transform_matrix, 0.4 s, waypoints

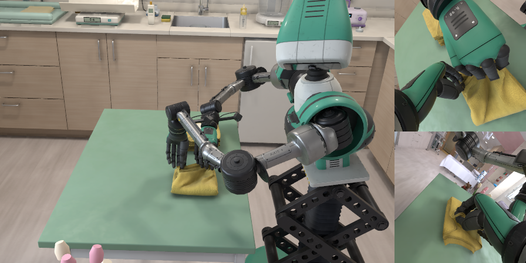R 396 19 51, 1 37 -93, 11 92 37, 0, tips 16 45 122, 23 55 126, 4 52 125, -13 48 122, -27 49 110. L 495 24 50, 0 38 -92, -1 92 38, 0, tips 18 -46 121, 21 -61 126, 4 -56 124, -12 -53 122, -28 -55 109. Base. Camera 439 1315 850, 0 -89 -46, -100 -2 3
right matrix: -0.993 0.113 0.010 0.396 0.109 0.923 0.370 0.019 0.033 0.369 -0.929 0.051; gripper: 0.000; thumb: 0.016 0.045 0.122; index: 0.023 0.055 0.126; middle: 0.004 0.052 0.125; ring: -0.013 0.048 0.122; little: -0.027 0.049 0.110
left matrix: -1.000 -0.011 0.003 0.495 -0.009 0.924 0.381 0.024 -0.007 0.381 -0.924 0.050; gripper: 0.000; thumb: 0.018 -0.046 0.121; index: 0.021 -0.061 0.126; middle: 0.004 -0.056 0.124; ring: -0.012 -0.053 0.122; little: -0.028 -0.055 0.109
base: 0.000 0.000 0.000

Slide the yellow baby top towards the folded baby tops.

right matrix: -0.993 0.114 0.010 0.395 0.110 0.922 0.370 0.014 0.033 0.369 -0.929 0.044; thumb: 0.019 0.067 0.111; index: 0.020 0.036 0.118; middle: 0.005 0.046 0.121; ring: -0.012 0.048 0.122
left matrix: -1.000 -0.011 0.004 0.497 -0.009 0.924 0.381 0.016 -0.007 0.381 -0.924 0.042; thumb: 0.019 -0.065 0.111; index: 0.020 -0.043 0.118; middle: 0.005 -0.050 0.121; little: -0.027 -0.055 0.109
